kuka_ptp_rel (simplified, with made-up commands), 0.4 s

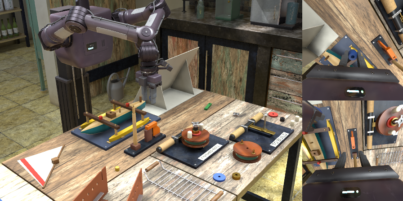R joints 119 8 -133 64 -67 42 -125, 614 -126 1013, 0 0 -100, 100 -2 0, 40. L joints 109 8 -115 83 -70 21 28, 509 9 945, 0 0 -100, 68 -73 0, 26. Torso joints 719. Base. Camera 1602 -1200 1677, -61 67 -42, 75 66 -3

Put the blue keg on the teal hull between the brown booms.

R: PTP_REL {A1 -0.09, A2 -0.64, A3 -0.69, A4 -1.02, A5 0.19, A6 0.86, A7 -1.41}
L: PTP_REL {A1 1.19, A2 -7.97, A3 1.54, A4 6.50, A5 3.39, A6 -1.02, A7 -8.37}
L: GRIP(0.1)
